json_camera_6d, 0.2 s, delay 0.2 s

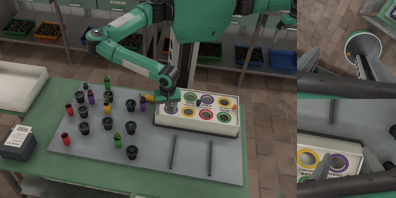R 80 52 1281, 0 69 73, -99 12 -12, 67. L 658 -288 1342, -1 69 73, -99 11 -12, 110. Base. Camera 1110, 1 -69 -73
{"right": {"position": [0.080, 0.052, 1.281], "rotation": [0.167, 0.716, -0.678, -0.986, 0.120, -0.115], "gripper": 0.067}, "left": {"position": [0.658, -0.288, 1.342], "rotation": [0.166, 0.718, -0.676, -0.986, 0.115, -0.121], "gripper": 0.110}, "base": [0.000, 0.000, 0.000]}

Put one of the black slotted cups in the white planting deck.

{"right": {"position": [-0.017, 0.072, 1.282], "rotation": [0.165, 0.716, -0.678, -0.986, 0.116, -0.117], "gripper": 0.067}, "left": {"position": [0.658, -0.288, 1.342], "rotation": [0.166, 0.718, -0.676, -0.986, 0.115, -0.121], "gripper": 0.110}, "base": [0.000, 0.000, 0.000]}
